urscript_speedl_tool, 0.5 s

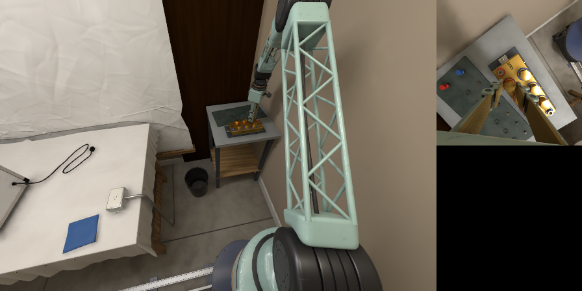R 256 767 919, -1 100 0, -52 -1 -85, 37. Camera 859, 0 77 64, 100 0 0

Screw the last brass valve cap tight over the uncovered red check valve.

speedl(in_tool([-0.001, 0.001, 0.000, 0.02, 0.00, 1.23]), a=5)
rq_move(223)
